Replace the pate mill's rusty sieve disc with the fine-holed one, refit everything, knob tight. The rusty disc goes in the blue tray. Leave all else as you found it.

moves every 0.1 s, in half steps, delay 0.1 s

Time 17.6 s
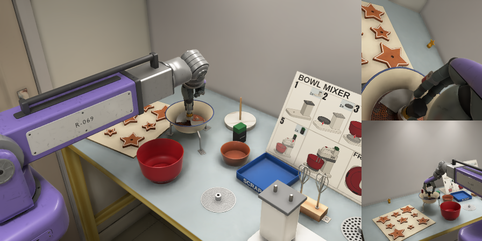C534 R498676528499600499508501600029t514525622i524569622m506569623r492529565l483531557e481625483

R498498499499612497500l499501510
R500496500499612497500i500501501l500500505
R500496500499612497500r500501503
R500496500499614497500r500501503l500501502
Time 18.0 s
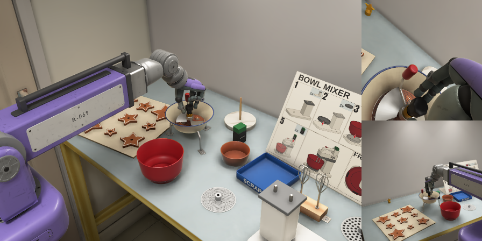C534 R498676527498600500576502565031t514524621i524570623m506570623r492530572l482531565e464625487

R502496501499612497500r500501503
R503496499497612496500r500501503l500501502
R503498499497612498500r500501503l500501502
R501498498497614498500l500501504
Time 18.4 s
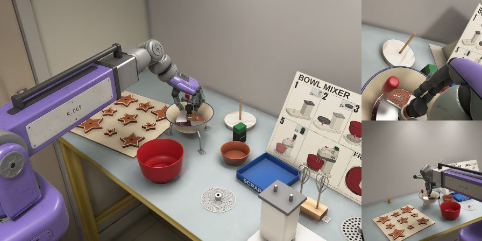C534 R498676527499600501599502483031t514524621i524570623m506570623r492531576l482532567e457625509

R501496498498614499500
R501496498498614499500
R503496499497610501500
R503498499497590501500
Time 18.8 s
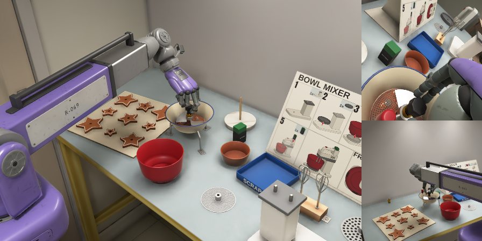C534 R498676527499600501564502424031t514524621i524570623m506570623r492532578l482533570e464625524

R502496497497570501500
R500498496497540501500
hold
R501498498
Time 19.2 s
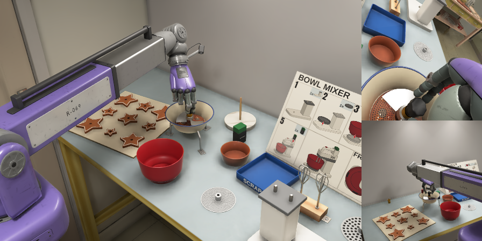C534 R498676527500600500520500402031t514524621i524570623m506570623r492532578l482533570e475625532

hold
hold
Rt501503501i500493500m500496500
Rt501504501i500492500m500495500
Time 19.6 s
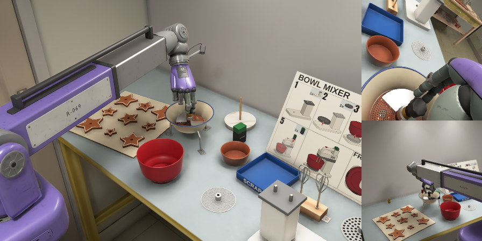C534 R498676528499600500519500402031t514524621i524570623m506570623r492532578l482533570e476625533

Rt500504500i500492499m500495500
Rt500505500i500498500m500494500
Rt500505500m500495500
Rt500501500i500498500m500499500
Rt501509497i499493499m500496498r500499498l501499499
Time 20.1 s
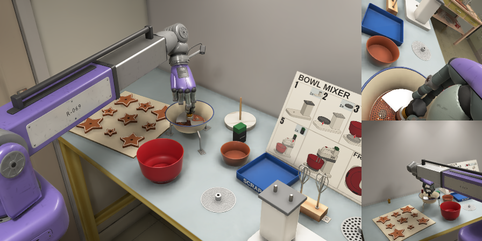C534 R498676527499600500519500402021t515528623i524565623m506564624r492532578l482533570e476625533

Rt502516494i498489498m500491496r500499496l501499497
Rt502521492i498488497m500489495l502499496
Rt501517494i498490498m500491496r500499496l502499496
R499498497501490498500t501513495i499492498m500493497r500499496l502500496
R499498497501472498500r500499496l501499496
R499498497502444501500t501515495i499491498m499492497r500499496l501499496
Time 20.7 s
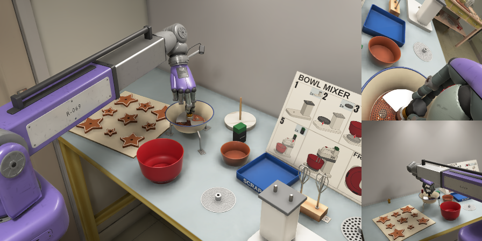C534 R498676527500600500524500403019t515529622i524563623m507564623r492530573l484531564e475625533

R498498499502414501500r500499496l500499496
R498498499500396500500t502517494i498491498m499491497r500499496
R498498499501388498500t502519493i498490497m500490496r500499496l500500498
R499498497503388499500t502520493i498489497r500499496l500501498
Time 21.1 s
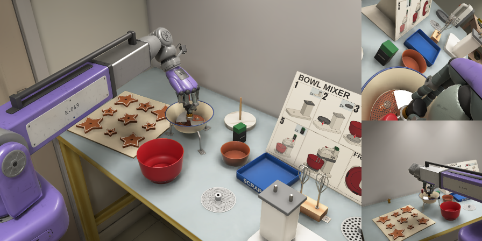C534 R498676528499600500581501441019t515530622i524563623m506563623r492528568l483530559e461625519

R499498497503386499500r500500496
R499498497503388499500
R498498499503386499500
R497498496503386499500r500501497
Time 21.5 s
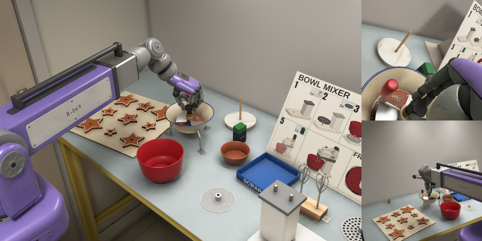C534 R498676528499600499599501516018t515530622i524563623m506564623r492528565l483531557e457625499

R497498496503388499500
R499498497503388499500
R499498497503388502500
R499498497503388502500
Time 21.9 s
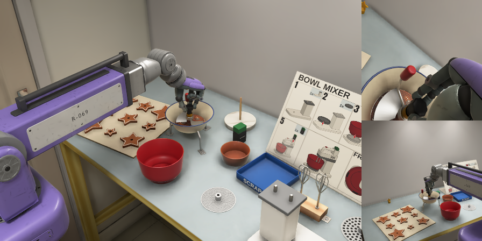C534 R498676527500600499558501581018t515530622i524563623m506564623r492529564l483531557e467625485

R499498497503386502500
R498498499502386501500
R498498499502386501500
R500498500502396501500
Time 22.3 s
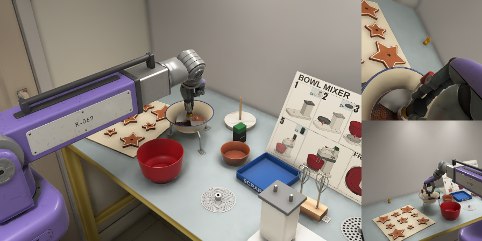C534 R498676527501600500483501599018t514530622i524563623m506564623r492529564l483531557e486625485

R500498500501418503500t504519492m499489495
R499498497501446503500
hold
hold
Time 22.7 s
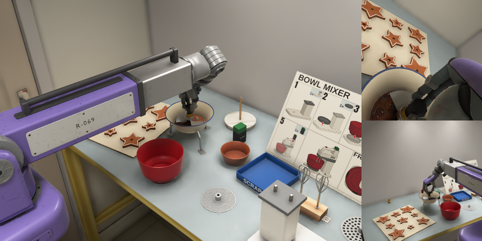C534 R498676527500600501445499583018t515529621i524563623m505563622r492529564l483531557e496625490

hold
Rt501510497i499494499m500495498r500500499
R498496499500502500500t500500501i501500500m501500500r499500500l500500501
Rt500499500i500501500m500501500r499500500l499500500
R499498497500506500500r500500499l501500500
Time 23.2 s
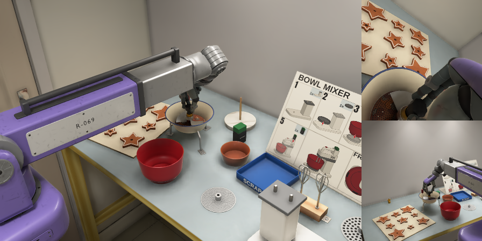C534 R498676528499600500445499584020t515528622i524563623m505563622r492529564l483531557e497625490

R499498497500522500500t500500499i499501500m499501500r501500500l501500500
R499498497500542500500i500502500m500501500
R499498497500570500500t501496500i500507500m500504500
R499500497498596499500i500504500
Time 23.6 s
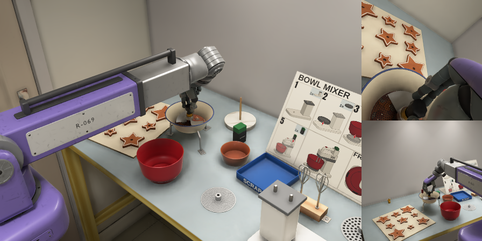C534 R498676528499600500463500593024t515527621i524565623m505565623r493529564l483531556e490625486

R499498497498610499500t500498500i500503499m500504500r499500502l500500502
R498498499501612498500i500501500r499501507l500500505
R498498499501612498500i500502500m501502500r499501505l499501510
R498498499501612498500l500500506
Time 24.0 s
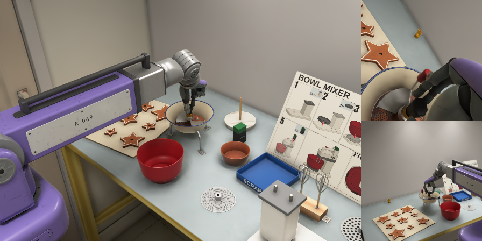C534 R498676527498600499528501596030t515524621i524569623m505569623r492529567l483531558e476625483

R500496500499610497500r499501503
R500496500499612497500r499501503l500500505
R500496500499612497500
R503498499499612497500r500501503
